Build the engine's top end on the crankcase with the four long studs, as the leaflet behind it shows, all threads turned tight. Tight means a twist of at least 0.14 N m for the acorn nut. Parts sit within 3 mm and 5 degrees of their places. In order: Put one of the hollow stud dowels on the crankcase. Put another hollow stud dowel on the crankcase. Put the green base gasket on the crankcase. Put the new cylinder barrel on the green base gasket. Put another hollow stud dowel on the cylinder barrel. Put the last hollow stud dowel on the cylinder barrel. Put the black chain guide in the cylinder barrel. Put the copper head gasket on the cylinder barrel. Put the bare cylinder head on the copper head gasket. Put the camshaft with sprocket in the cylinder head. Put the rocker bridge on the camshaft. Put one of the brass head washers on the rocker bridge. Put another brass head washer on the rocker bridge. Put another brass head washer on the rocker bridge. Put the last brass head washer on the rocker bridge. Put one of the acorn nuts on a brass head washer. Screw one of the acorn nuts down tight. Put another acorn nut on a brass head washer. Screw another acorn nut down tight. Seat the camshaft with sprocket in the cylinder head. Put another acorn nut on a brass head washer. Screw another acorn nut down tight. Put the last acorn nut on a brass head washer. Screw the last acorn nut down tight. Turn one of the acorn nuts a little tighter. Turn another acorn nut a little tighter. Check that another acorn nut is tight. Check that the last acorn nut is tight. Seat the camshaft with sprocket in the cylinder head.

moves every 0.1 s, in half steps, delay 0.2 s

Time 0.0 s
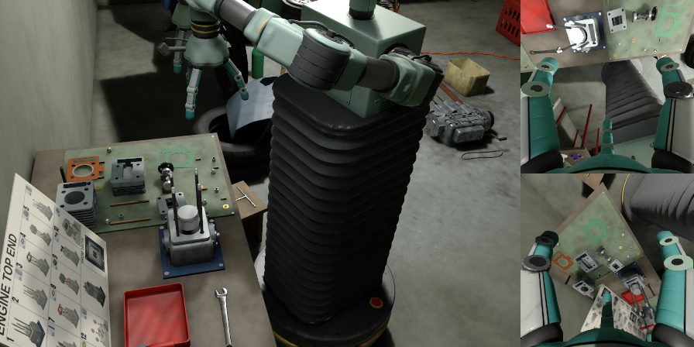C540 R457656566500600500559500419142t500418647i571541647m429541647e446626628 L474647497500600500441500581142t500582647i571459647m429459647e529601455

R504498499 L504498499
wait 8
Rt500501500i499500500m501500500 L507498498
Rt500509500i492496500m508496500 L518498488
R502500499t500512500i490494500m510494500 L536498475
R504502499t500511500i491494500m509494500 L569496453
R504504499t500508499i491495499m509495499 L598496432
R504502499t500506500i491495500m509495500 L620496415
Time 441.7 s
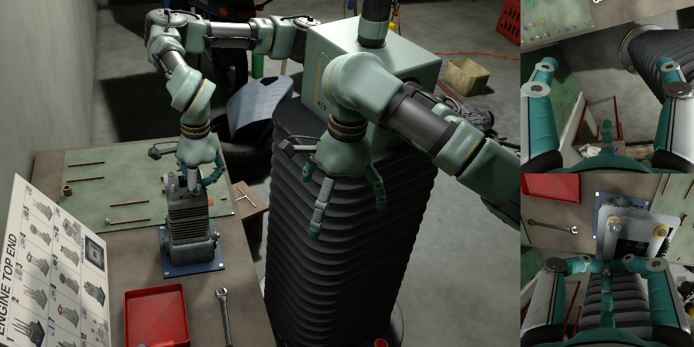C540 R471685463500600500525500597008t500487631i510506632m490505631e448624530 L536647410500600500449500586142t500582647i571459647m429459647e595611380

R499496504500636500500
R499496504500636500500
R501496504500638500500
R501496504500638500500
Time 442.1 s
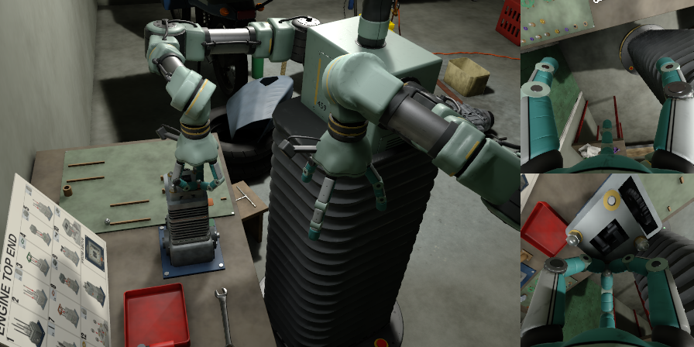C540 R471685463500600500590500544008t500487631i510506632m489505632e447630530 L536647410500600500448500586142t500582647i571459647m429459647e595611380

R501496504500636500500
R501496504500636500500
R501496504500636500500
R501496504500636500500e504540491
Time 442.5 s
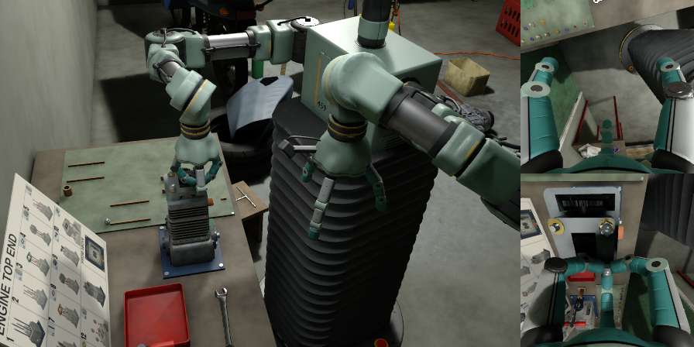C540 R470685463500600500592500461008t500488631i510506632m489506632e447635529 L536647410500600500449500586142t500582647i571459647m429459647e594611380

R501496504500636500500
R501496504500634500500i493494494m509495494
R501496504500616500500
R501496504500592500500
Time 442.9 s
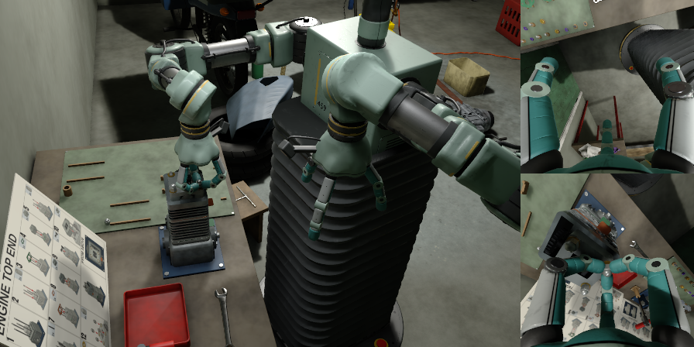C540 R470685463500600500530500405008t500488631i510506632m489506632e447642528 L536647410500600500449500586142t500582647i571459647m429459647e594611380

R501496504500556500500
hold
hold
hold
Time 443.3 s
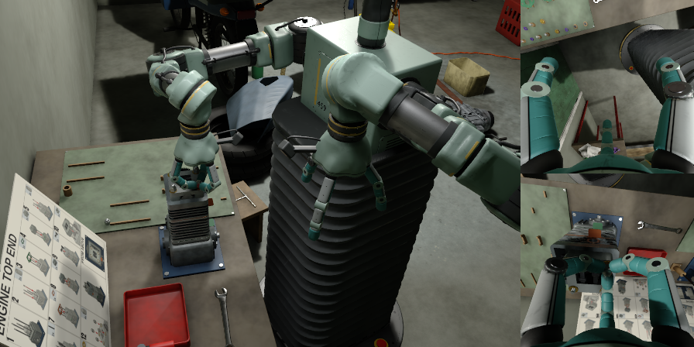C540 R470685463500600500478500402008t500488631i511506632m490506632e448647527 L536647410500600500449500586142t500582647i571459647m429459647e594611380

R501496504500496500500t500504498i493496496m506496496
R501496504500490500500t500501500i498499499m502499499
R501494504500478500500t500499500i501500500m499500500
R501492504500460500500t500498500i502501500m498501500
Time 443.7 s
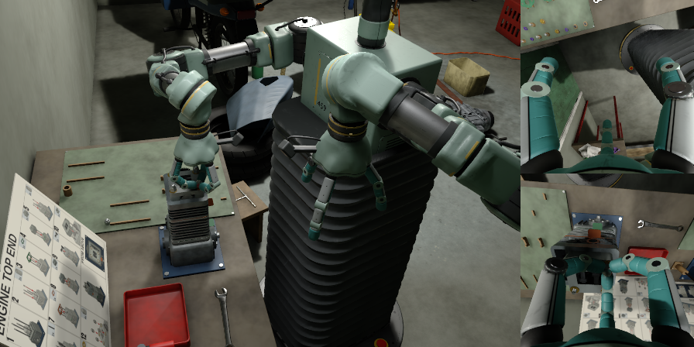C540 R470685463500600500478500403009t500488631i511506632m490506632e448647527 L536647410500600500449500586142t500582647i571459647m429459647e594611380

R501490504500424502500t500496499i503501499m497502499
R502490502500390500500
R502492502500368500500e497466506
R500496502500362500500
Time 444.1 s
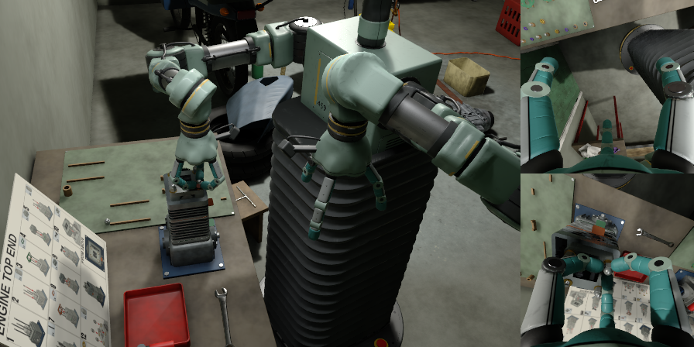C540 R470684463500600500510500401015t500485631i514508632m487507632e448644527 L536647410500600500449500586142t500582647i571459647m429459647e594611380

R500498502498360500500t500499501i501501501m499501501
R502498502498360500500
R501496504500360500500m499501501
R501496504500360500500
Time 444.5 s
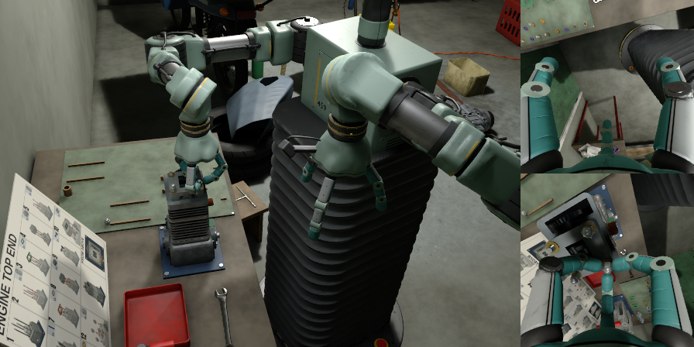C540 R470684463500600500582500443018t500483631i515508632m486509632e447638528 L536647410500600500449500586142t500582647i571459647m429459647e595611380

R502496502500360500500
R502498502500360498500m499500500
R502498502500360500500e502478502
R502498502500360500500
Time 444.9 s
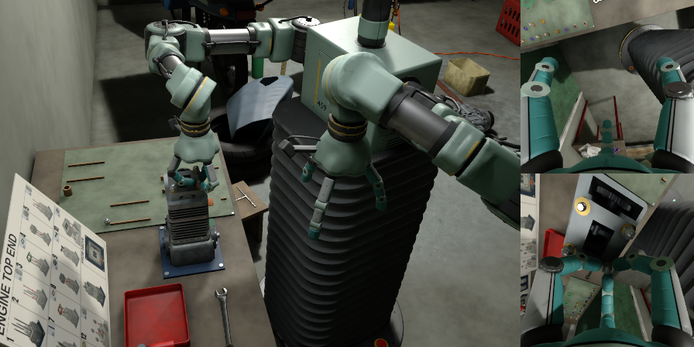C540 R470684463500600500596500528019t500482632i515508632m485509632e447630529 L536647410500600500449500586142t500582647i571459647m429459647e595611380

R501498504500360500500
R501496504500360500500
R501496504498360498500
R502498502498358498500
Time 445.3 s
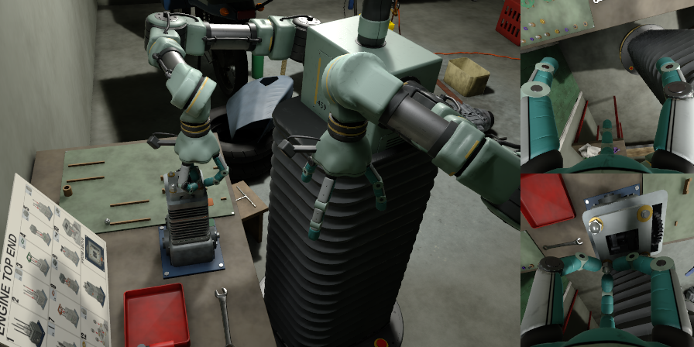C540 R470684463500600501540500592019t500482632i515508632m485509632e448625529 L536647410500600500449500586142t500582647i571459647m429459647e595611380

R502498502500360500500
R500498502500360500500
R501496504500360500500
R499498504498360500500
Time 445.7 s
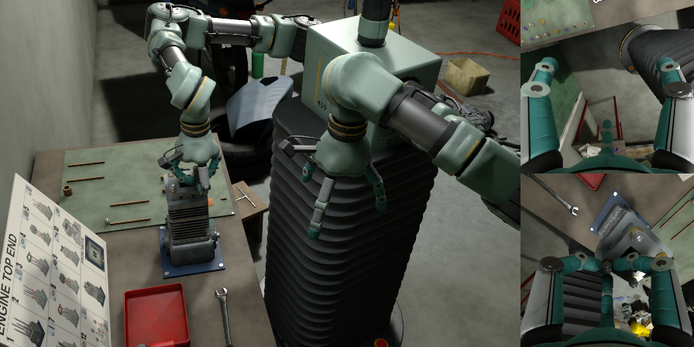C540 R470684463500600500454500589019t500482632i515508632m485509632e449620530 L536647410500600500449500586142t500582647i571459647m429459647e595611380

R501498504498360500500
R499502504500364500500e502494500
R502502502500384500500
R502506502500414500500
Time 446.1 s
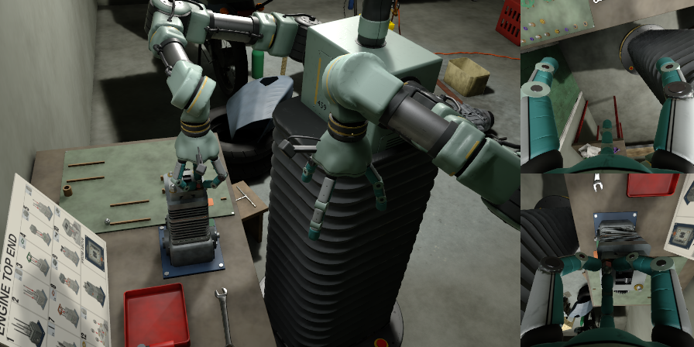C540 R470684463500600500402500521019t500482632i515508632m485509632e450616530 L536647410500600500448500586142t500582647i571459647m429459647e595611380

R502502502500450500500
hold
R501498504
hold
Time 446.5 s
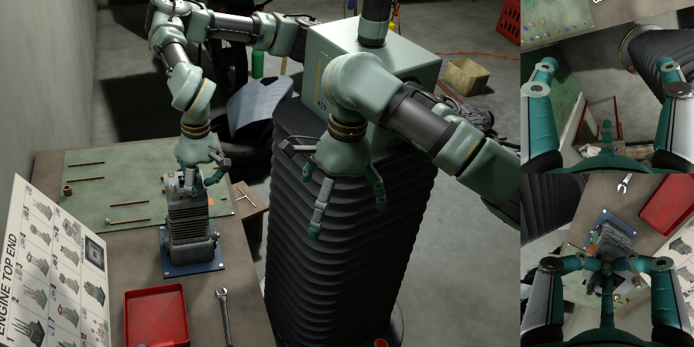C540 R470685463500600500404500472019t500482632i515508632m485509632e450615530 L536647410500600500449500586142t500582647i571459647m429459647e595611380

hold
R500498502500506500500t500505500i496498500m504498500
R500498502500514500500
R502498502500532500500i496498500m504498500
R501496504500554500500t500499500i496497500m504497500
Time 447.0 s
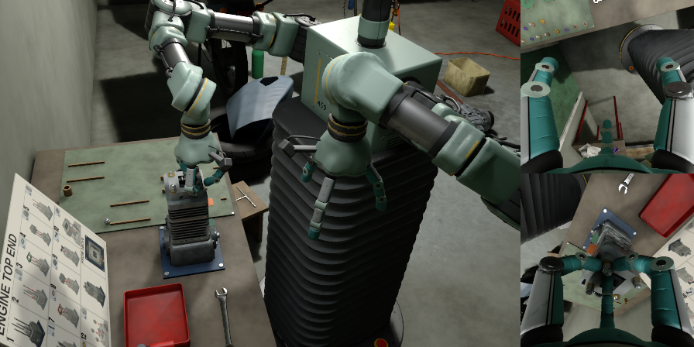C540 R470685463500600500404500472018t500483632i515508633m485509632e450615530 L536647410500600500449500586142t500582647i571459647m429459647e595611380

R501498504500586500500i500500499m504497500
R499498504500614500500t500501499i497499498m501499499
R501498504500630500500t500505498i494497495m504497496
R502498502500636500500t500507496i490495493m508496493
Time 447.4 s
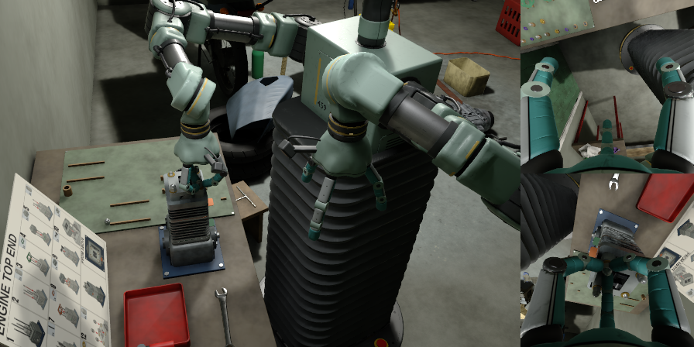C540 R470685463500600500400500503012t500485632i512506634m489507633e450616530 L536647410500600500449500586142t500582647i571459647m429459647e595611380

R502498502500636502500t500507496i489495493m509495493
R501498504500638502500
R501496504500636502500i491495494
R501496504500636500500i492495494e494532499
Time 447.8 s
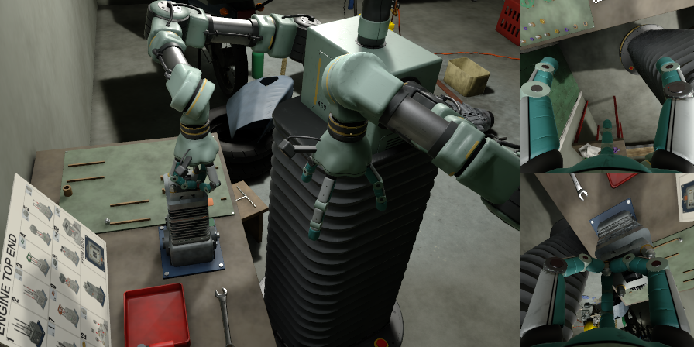C540 R470685463500600501435500576009t500487632i510506632m490506632e449619530 L536647410500600500449500586142t500582647i571459647m429459647e595611380

R502496502500636500500
R500496502500638500500
R500496502500638502500
R499496504500638502500
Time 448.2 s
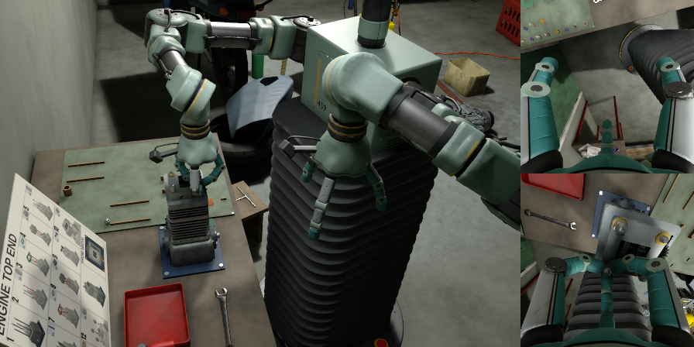C540 R471686463500600500514500599009t500487632i510506632m489505632e448624530 L536647410500600500448500586142t500582647i571459647m429459647e595611380

R499496504500636502500
R499498504500636500500
R499498504500636500500e500536492
R499498504500636500500
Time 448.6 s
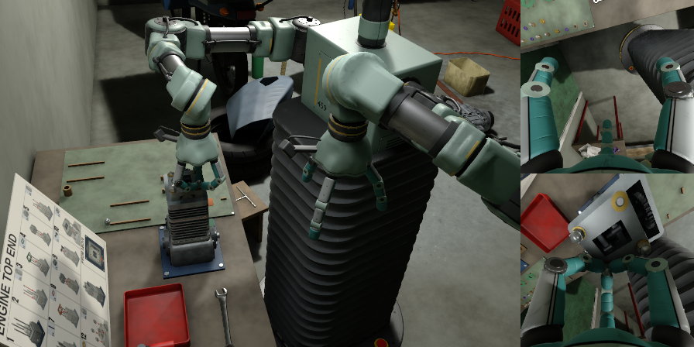C540 R471685463500600500585500553009t500487632i510506632m489506632e447629530 L536647410500600500449500586142t500582647i571459647m429459647e595611380

R499496504500636500500
R499498504500638500500
R499498504500638500500
R501498504500638500500e504540491
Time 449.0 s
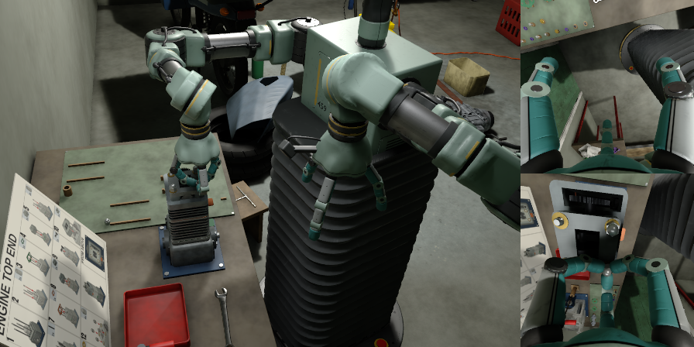C540 R471685463500600500596500471009t500488632i510507632m489506632e447635529 L536647410500600500448500586142t500582647i571459647m429459647e594611380

R501496504500636500500
R501496504500632500500i492494494m509496494
R501496504500616500500
R501496504500592500500
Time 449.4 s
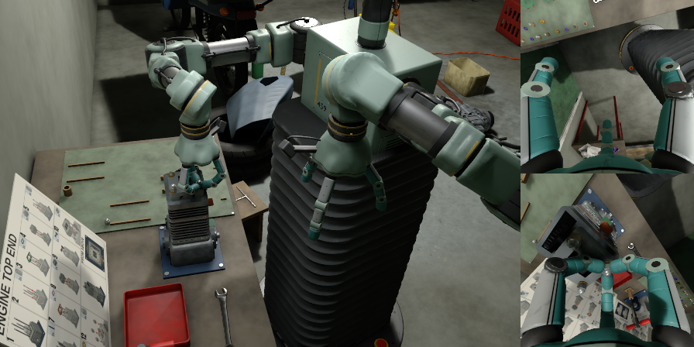C540 R470686463500600500540500408009t500488631i510507632m489506632e447642528 L536647410500600500449500586142t500582647i571459647m429459647e594611380

R501496504500556500500
hold
hold
hold
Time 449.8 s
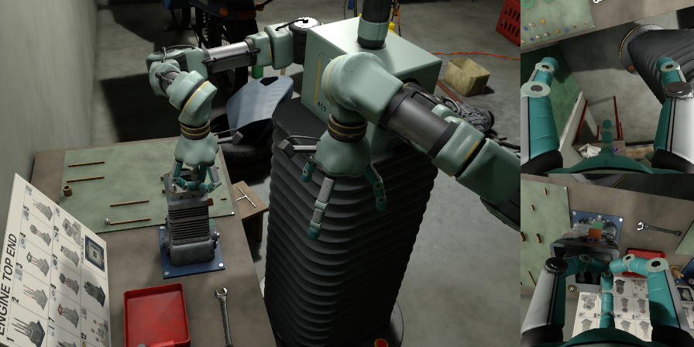C540 R470686463500600500480500402009t500488631i510506632m490506632e448647527 L536647410500600500449500586142t500582647i571459647m429459647e594611380

R501496504500496500500t500504497i494495495m507497496
R501496504500490500500t500501499i498498499m502499499
R501494504500478500500t500499500i501500500m499500500
R501494504500460500500t500498500i502501500m498501500
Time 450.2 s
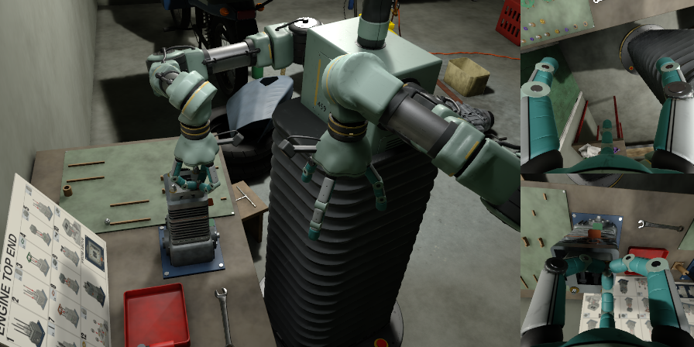C540 R470686463500600500478500403009t500488631i511506632m490507632e448647527 L536647410500600500449500586142t500582647i571459647m429459647e594611380

R501492504500424500500t500497500i502501500m497502500e497480504
R502490502500390500500t500496500i502501499e497470506
R500492502498368500500t500498500e497468506
R500494502498362500500t500499500
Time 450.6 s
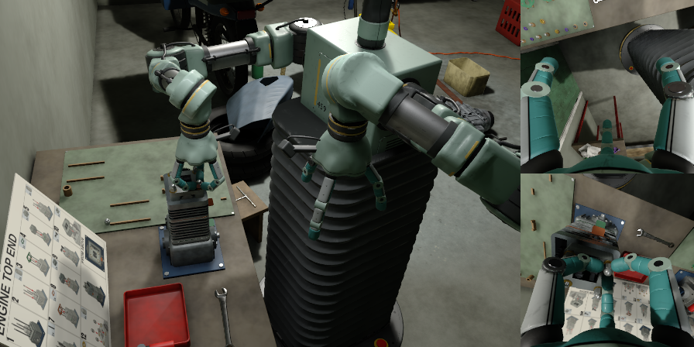C540 R470685463500600500510500401014t500485632i513508633m487508632e448644527 L536647410500600500449500586142t500582647i571459647m429459647e594611380

R501498504500360500500i502501500m499501500
R502498502500360500500t500499501
R502496502500360500500m499500500
R502496502500360500500m499500500
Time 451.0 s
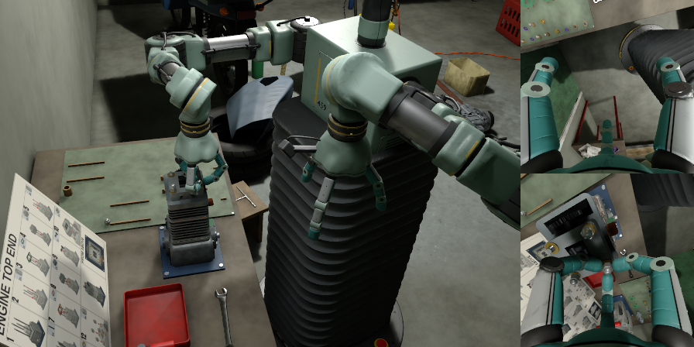C540 R470684463500600500583500444018t500483632i514509632m486509632e447638528 L536647410500600500449500586142t500582647i571459647m429459647e595611380

R501496504498360500500
R501498504498360500500
R502498502500360500500e502478502
R502498502500360500500
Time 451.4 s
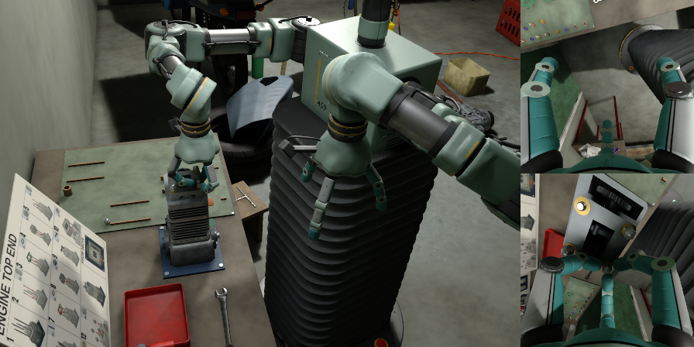C540 R470684463500600500596500528020t500483633i515509632m485509632e447630529 L536647410500600500448500586142t500582647i571459647m429459647e595611380

R502498502500360500500
R501498504500360500500
R501496504500360500500
R501496504500360500500
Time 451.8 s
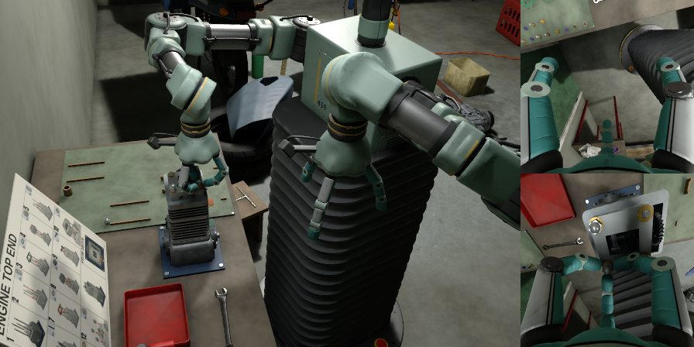C540 R471684463500600500539500592020t500483633i515509632m485509632e448626530 L536647410500600500449500586142t500582647i571459647m429459647e595611380

R502496502500360498500
R500498502500360500500
R500498502500360500500
R499498504498360500500
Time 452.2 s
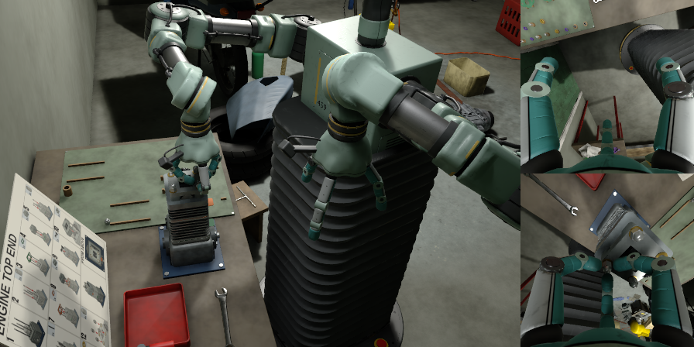C540 R471684463500600500454500589020t500483633i515509632m485509632e449620530 L536647410500600500449500586142t500582647i571459647m429459647e595611380

R501498504500360498500
R501502504500364500500
R502502502500384500500e503498496
R502504502500412500500
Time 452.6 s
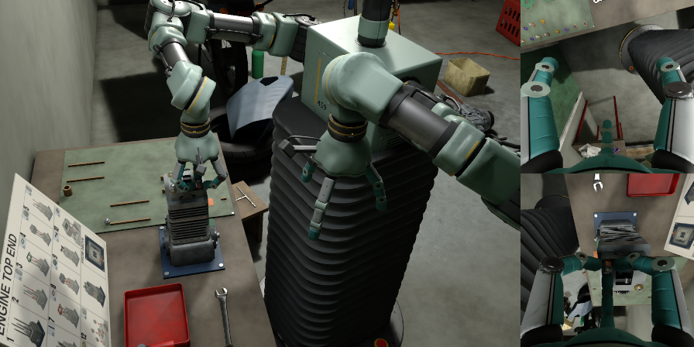C540 R470684463500600500402500521020t500483633i515509632m485509632e450616530 L536647410500600500448500586142t500582647i571459647m429459647e595611380

R502502502500450500500
R499500504
hold
hold
